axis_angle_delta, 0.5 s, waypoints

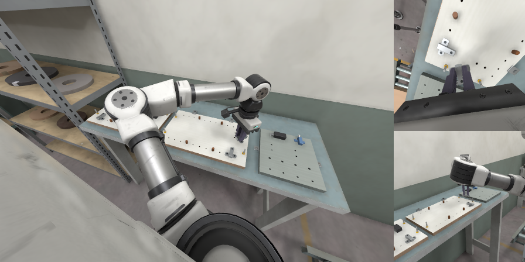R 665 57 69, 0 -1 -100, 66 75 0, 15. Base. Head 28 46. Camera 241 38 494, 62 33 -72, 47 -88 0

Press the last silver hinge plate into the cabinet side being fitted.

position: -6.5 18.5 0.0; rotation: 0.01 0.00 1.00 28.7; gripper: 0.0
base: 0.0 0.0 0.0
